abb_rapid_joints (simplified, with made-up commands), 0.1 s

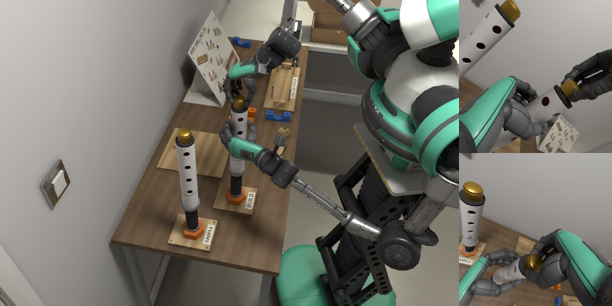R joints 128 44 -115 123 78 -89 110, 427 -149 453, 1 1 -100, 83 -56 0, 28, tips 15 25 124, 21 68 126, 4 67 126, -12 62 122, -28 63 109. L joints 11 12 -39 105 60 -20 50, 429 -147 369, -5 -100 2, -100 5 0, 42, tips 15 -14 124, 20 -71 125, 4 -72 125, -12 -72 121, -28 -69 109. Torso joints 445. Base. Camera 588 718 1114, -11 -70 -70, -99 14 1
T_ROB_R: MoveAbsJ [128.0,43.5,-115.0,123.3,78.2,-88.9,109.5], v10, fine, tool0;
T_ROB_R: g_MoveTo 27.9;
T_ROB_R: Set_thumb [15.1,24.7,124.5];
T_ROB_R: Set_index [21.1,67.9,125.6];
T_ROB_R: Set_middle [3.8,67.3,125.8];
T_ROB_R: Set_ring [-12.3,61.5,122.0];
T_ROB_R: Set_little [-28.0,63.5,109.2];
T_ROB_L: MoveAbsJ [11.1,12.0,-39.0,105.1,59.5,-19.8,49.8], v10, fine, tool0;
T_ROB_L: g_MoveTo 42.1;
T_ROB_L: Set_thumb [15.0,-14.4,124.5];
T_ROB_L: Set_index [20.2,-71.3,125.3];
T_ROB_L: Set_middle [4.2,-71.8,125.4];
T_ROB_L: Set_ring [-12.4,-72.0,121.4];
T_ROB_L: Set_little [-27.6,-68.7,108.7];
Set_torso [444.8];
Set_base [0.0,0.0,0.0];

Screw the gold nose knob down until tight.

T_ROB_R: MoveAbsJ [126.6,31.7,-115.9,111.5,91.0,-102.0,135.2], v500, fine, tool0;
T_ROB_R: g_MoveTo 13.1;
T_ROB_R: Set_thumb [17.4,45.9,118.5];
T_ROB_R: Set_index [21.0,56.0,122.6];
T_ROB_R: Set_middle [4.1,59.2,123.2];
T_ROB_R: Set_little [-27.9,63.8,109.2];
T_ROB_L: MoveAbsJ [10.9,11.8,-38.9,105.1,59.2,-20.1,50.1], v10, fine, tool0;
T_ROB_L: g_MoveTo 27.3;
T_ROB_L: Set_thumb [16.9,-47.6,116.4];
T_ROB_L: Set_index [20.3,-54.1,120.7];
T_ROB_L: Set_middle [4.1,-62.7,122.8];
T_ROB_L: Set_ring [-12.3,-67.6,120.4];
T_ROB_L: Set_little [-27.6,-67.0,109.0];
Set_base [0.0,0.1,0.0];
